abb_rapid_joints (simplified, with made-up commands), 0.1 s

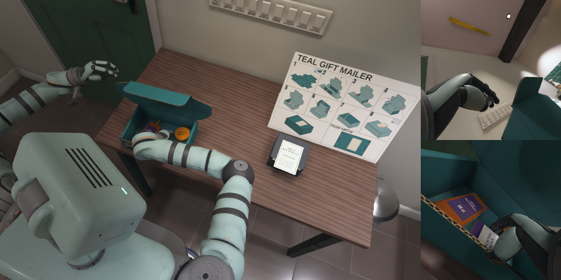R joints 84 15 -76 97 72 -114 136, 466 96 814, 1 2 -100, 100 -1 1, 52, tips 12 4 104, 18 67 105, 4 70 104. L joints 33 76 -24 93 1 58 54, 541 276 1046, 42 -86 -29, -14 25 -96, 0, tips 11 -47 99, 17 -37 102, 2 -41 103. Torso joints 180. Base. Camera 91 -223 1686, 46 17 -87, 38 -93 2
T_ROB_R: MoveAbsJ [83.6,15.3,-76.2,97.2,71.8,-114.5,135.5], v10, fine, tool0;
T_ROB_R: g_MoveTo 52.5;
T_ROB_R: Set_thumb [12.2,3.8,104.1];
T_ROB_R: Set_index [17.8,67.2,105.0];
T_ROB_R: Set_middle [3.5,70.4,104.5];
T_ROB_L: MoveAbsJ [33.3,76.3,-23.6,92.9,1.0,58.2,54.0], v10, fine, tool0;
T_ROB_L: g_MoveTo 0.0;
T_ROB_L: Set_thumb [11.0,-47.0,99.2];
T_ROB_L: Set_index [17.5,-36.8,101.7];
T_ROB_L: Set_middle [2.0,-40.8,103.4];
Set_torso [180.1];
Set_base [0.0,0.0,0.0];

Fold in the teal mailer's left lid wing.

T_ROB_R: MoveAbsJ [82.7,14.9,-77.5,96.4,69.8,-113.4,135.2], v60, fine, tool0;
T_ROB_R: g_MoveTo 50.4;
T_ROB_R: Set_thumb [12.3,8.0,104.3];
T_ROB_R: Set_index [17.9,67.9,105.3];
T_ROB_R: Set_middle [3.6,72.7,105.5];
T_ROB_L: MoveAbsJ [47.5,75.4,-34.0,80.1,-12.1,71.5,60.5], v600, fine, tool0;
T_ROB_L: Set_thumb [15.0,-60.3,90.7];
T_ROB_L: Set_index [16.5,-26.5,96.9];
T_ROB_L: Set_middle [4.1,-34.5,100.3];
Set_torso [179.2];
Set_base [-0.1,0.1,0.0];
